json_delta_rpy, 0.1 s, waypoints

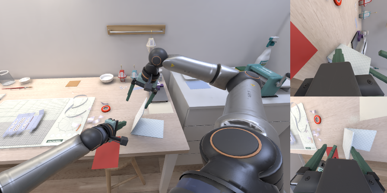R 420 -376 167, 30 19 -93, -80 -47 -36, 80. L 443 -302 66, 29 -77 -57, 20 -53 82, 0. Camera 97 -65 539, 53 -60 -61, -75 -66 0

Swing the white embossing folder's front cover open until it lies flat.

{"right": {"position": {"x": 36.6, "y": 18.9, "z": 10.0}, "rotation": {"roll": -1.7, "pitch": 1.7, "yaw": -0.1}}, "left": {"position": {"x": 15.0, "y": 13.2, "z": 40.0}, "rotation": {"roll": 0.9, "pitch": 0.2, "yaw": -0.4}}}
